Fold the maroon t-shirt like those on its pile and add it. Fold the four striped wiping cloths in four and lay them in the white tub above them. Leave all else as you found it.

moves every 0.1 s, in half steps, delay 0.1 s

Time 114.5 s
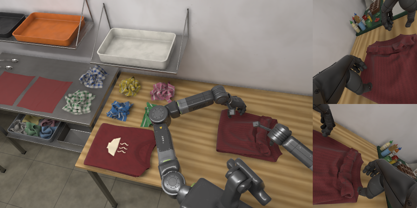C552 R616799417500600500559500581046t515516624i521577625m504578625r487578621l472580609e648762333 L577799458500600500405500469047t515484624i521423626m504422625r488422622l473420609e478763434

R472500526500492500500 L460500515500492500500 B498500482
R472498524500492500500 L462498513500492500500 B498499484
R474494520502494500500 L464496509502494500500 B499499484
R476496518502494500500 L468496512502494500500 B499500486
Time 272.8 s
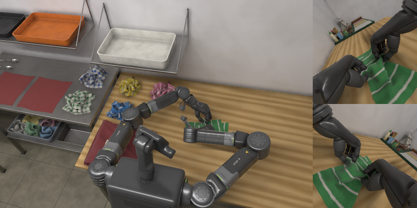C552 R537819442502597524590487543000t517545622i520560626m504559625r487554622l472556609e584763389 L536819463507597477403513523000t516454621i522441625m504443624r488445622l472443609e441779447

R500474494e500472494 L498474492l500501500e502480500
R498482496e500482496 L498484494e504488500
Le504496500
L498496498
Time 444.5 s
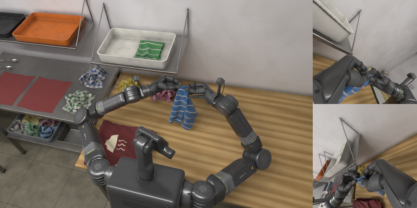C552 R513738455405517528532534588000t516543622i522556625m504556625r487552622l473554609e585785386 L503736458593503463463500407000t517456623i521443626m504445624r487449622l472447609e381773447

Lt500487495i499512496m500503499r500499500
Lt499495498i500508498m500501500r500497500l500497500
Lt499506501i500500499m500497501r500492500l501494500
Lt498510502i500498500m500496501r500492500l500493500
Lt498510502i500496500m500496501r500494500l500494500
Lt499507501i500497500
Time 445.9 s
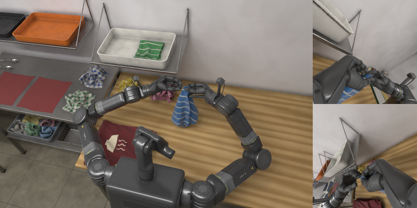C552 R513738455405517528532534588000t516544622i522556625m504556625r487552622l473554609e585785386 L503736458593503463463500407016t515469624i521438625m504437626r487437622l472435609e381773446

L498498500
hold
R502496498 L494498498t500503500i500497500m500497500r500497500l500497500
R506496496 L488498500
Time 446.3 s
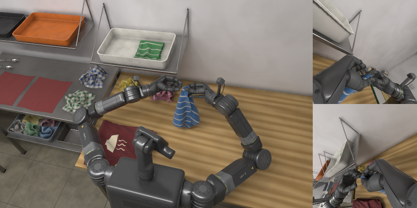C552 R513738455405517528532534588000t516544622i522556625m504556625r487552622l473554609e585785386 L503736458593503463463500407022t515472624i521435625m504435626r487434622l472432609e380773446

R512494494 L480498502t500505500i500495500m500495500r500496500l500496500
R518494492 L474496504r500497500l500497500
R520492492502498498500 L474498504502500502500
R520490492504494494500 L484502500502498504500
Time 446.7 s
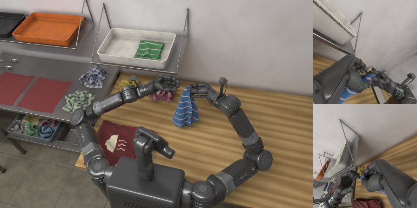C552 R517737454405517527532534589000t516544622i522556625m504556625r487552622l473554609e586785384 L499736459593504463463500407031t514476624i521430625m504430626r487430622l472428609e376773445

R522486490504490488500 L492508498502498506500t501501500i500499500m500499500r500499500l500499500
R530482488506486484500 L496516496504498510500l500499500
R534480486506482480500 L496520496506498512500t500502500i500499500m500499500r500498500l500498500
R536480487508480480500 L498524494506498512500t500501500i500499500
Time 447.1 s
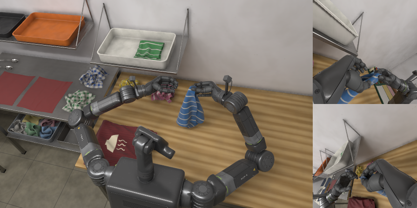C552 R522735452405525520527528592000t516544622i522556625m504556625r487552622l473554609e587782383 L497739459593510464464500407033t515477624i521429625m504429626r487429622l472427609e375772444

R536480487508480480500 L498528496504496512500t500502500i500499500m500499500
R536482487508482480500 L496532496504496512500t500501500i500499500
R534484486508482480500 L496534496506496512500i500499500m500498500r500499500l500499500
R534484486508482480500 L498536494506498512500t500501500i500499500
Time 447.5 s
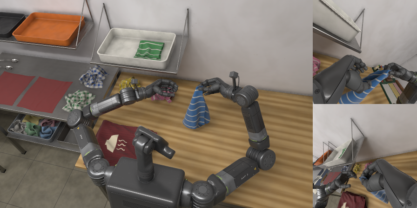C552 R530732449408537509517519597000t516544622i522556625m504556625r487552622l473554609e587778383 L497746459593519467467500406035t515478624i521428625m504428626r487428622l472426609e374772443

R534484486508480478500 L500538494506498514500i500499500l500499500
R532484486508482478500 L500540494504496516500e498496500
R530488486508482478500 L502542494506494516500e500494500
R532488484510484478500 L506546492506494516500
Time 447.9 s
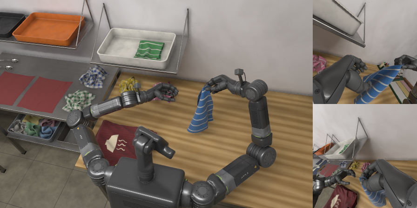C552 R537731447413550500507512599000t516544622i522556625m504556625r487552622l473554609e587773384 L497755458591529471469500405037t515479624i521427625m504427626r487427622l472425609e373772443

R532486484510484478500 L512552488506494518500
R532488484510484480500 L516558488504494518500
R530490486510484480500 L520564488506494518500
R530490486510484478500 L522568488506494518500
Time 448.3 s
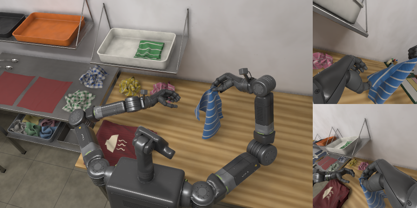C552 R544729444422562495497504600000t516544622i522556625m504556625r487552622l473554609e587768385 L500767457588541475473500404037t515479624i521427625m504427626r487427622l472425609e377774445

R526490486508486480500 L520560488506494516500
R520490488506488484500e502474494 L516550490504496514500e524508510
R512494492504492490500 L510532494e516502506
L504514496502498504500
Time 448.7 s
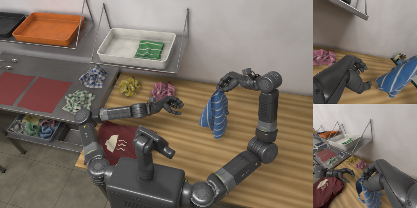C552 R549728442429570492489500599000t515544622i522556625m504556625r487552622l473554609e587763384 L504778455584549479476500403037t515479624i521427625m504427626r487427622l472425609e381776447

hold
hold
hold
hold
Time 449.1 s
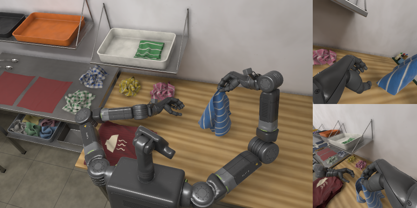C552 R549728442430571492488500599000t515544622i522556625m504556625r487552622l473554609e587763384 L504778455584550480476500403037t515479624i521427625m504427626r487427622l472425609e382776447

hold
hold
hold
hold
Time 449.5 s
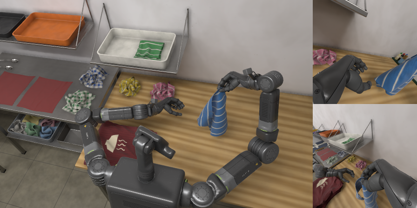C552 R549728442430571492489500599000t515544622i522556625m504556625r487552622l473554609e587763384 L504778455584550480476500403037t515479624i521427625m504427626r487427622l472425609e382776447

hold
hold
hold
hold
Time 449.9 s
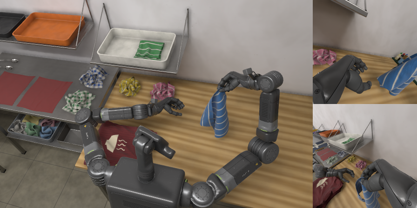C552 R549728442430571492489500599000t515544622i522556625m504556625r487552622l473554609e587763384 L504778455584550480476500403037t515479624i521427625m504427626r487427622l472425609e382776447

hold
hold
hold
hold
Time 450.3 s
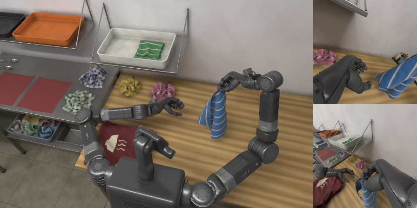C552 R549728442430571492489500599000t515544622i522556625m504556625r487552622l473554609e587763384 L504778455584550480476500403037t515479624i521427625m504427626r487427622l472425609e382776447

hold
hold
hold
hold
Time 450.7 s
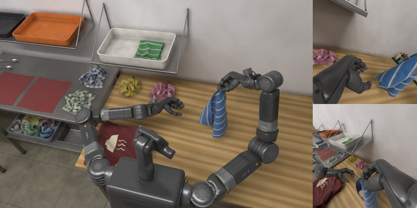C552 R549728442430571492489500599000t515544622i522556625m504556625r487552622l473554609e587763384 L504778455584550480476500403037t515479624i521427625m504427626r487427622l472425609e382776447

hold
hold
hold
hold
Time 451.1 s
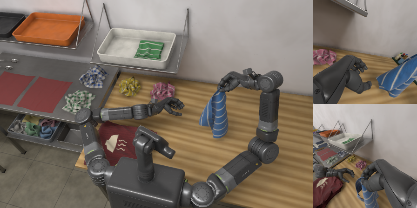C552 R549728442430571492489500599000t515544622i522556625m504556625r487552622l473554609e587763384 L504778455584550480476500403037t515479624i521427625m504427626r487427622l472425609e382776447

hold
hold
hold
hold
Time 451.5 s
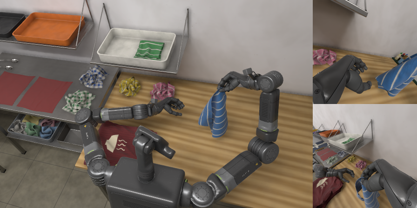C552 R549728442430571492489500599000t515544622i522556625m504556625r487552622l473554609e587763384 L504778455584550480476500403037t515479624i521427625m504427626r487427622l472425609e382776447

hold
hold
hold
hold
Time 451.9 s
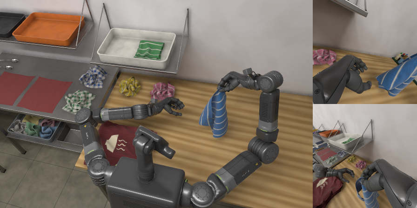C552 R549728442430571492489500599000t515544622i522556625m504556625r487552622l473554609e587763384 L504778455584550480476500403037t515479624i521427625m504427626r487427622l472425609e382776447

hold
hold
hold
hold
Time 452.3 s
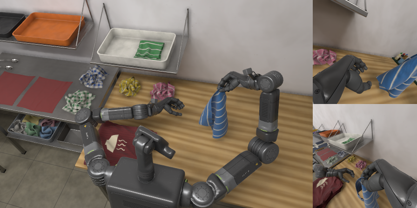C552 R549728442430571492489500599000t515544622i522556625m504556625r487552622l473554609e587763384 L504778455584550480476500403037t515479624i521427625m504427626r487427622l472425609e382776447

hold
hold
hold
hold
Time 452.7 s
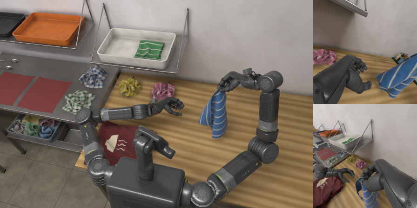C552 R549728442430571492489500599000t515544622i522556625m504556625r487552622l473554609e587763384 L504778455584550480476500403037t515479624i521427625m504427626r487427622l472425609e382776447

hold
hold
hold
hold
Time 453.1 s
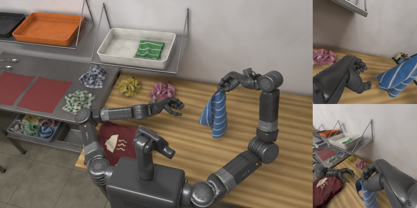C552 R549728442430571492489500599000t515544622i522556625m504556625r487552622l473554609e587763384 L504778455584550480476500403037t515479624i521427625m504427626r487427622l472425609e382776447

hold
hold
hold
hold
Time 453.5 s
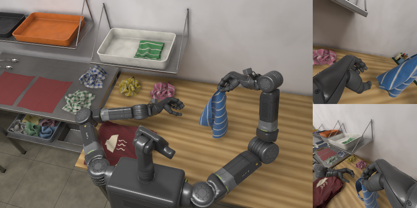C552 R549728442430571492489500599000t515544622i522556625m504556625r487552622l473554609e587763384 L504778455584550480476500403037t515479624i521427625m504427626r487427622l472425609e382776447

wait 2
R496498496500496500500 L502500500500504500500
R494498494500490500500e502494494 L506500500498510498500
R490498492500486500500e502490494 L512502502498516498500
R490498490500482500500e498490502 L516504502498520498500
R486498488500478498500e492494510 L518504502500520500500
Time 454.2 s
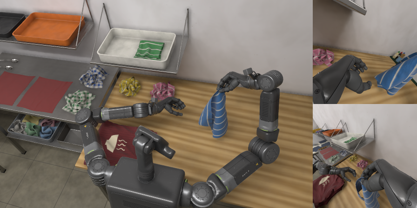C552 R548728441430571487482500598000t515544622i522556625m504556625r487552622l473554609e587761383 L506779456583549473469500405037t515479624i521427625m504427626r487427622l472425609e382776447

R486500490500478500500e494492508 L520504504500520498500
R486498488500478500500e494492506 L520502502500522498500
R488498488500478500500e496490502 L518504502498522498500
R488498488500478500500e496488502 L518502502498520498500
